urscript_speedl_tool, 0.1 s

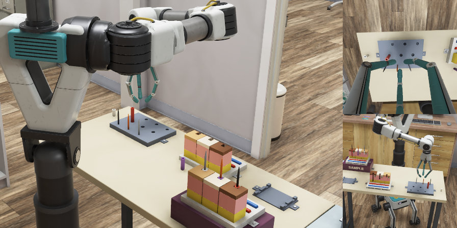R -87 772 1772, 0 100 -1, 23 -1 -97, 27, tips 0 -20 200, 17 10 199, -17 10 199. Base. Camera 902, 1 42 91, 100 -3 0

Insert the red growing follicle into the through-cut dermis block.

speedl(in_tool([-0.038, -0.080, 0.086, 0.01, 0.00, -0.10]), a=5)
rq_move(216)
set_thumb([0.000, 0.000, 0.000])
set_index([0.000, 0.000, 0.000])
set_middle([0.000, 0.000, 0.000])
set_base([0.000, 0.000, 0.00])
